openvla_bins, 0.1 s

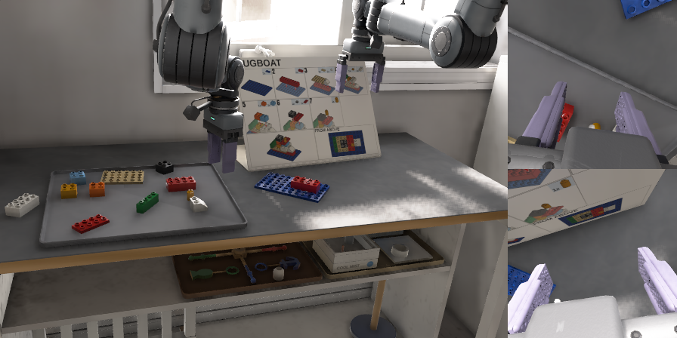R 276 -217 1311, -6 92 38, 95 -6 30, 94. L -75 -15 1129, -6 92 38, 55 35 -76, 54. Base. Camera 486, 6 -92 -38

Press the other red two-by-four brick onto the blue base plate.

128 128 128 128 128 128 255 110 129 126 127 140 133 147 128 128 128
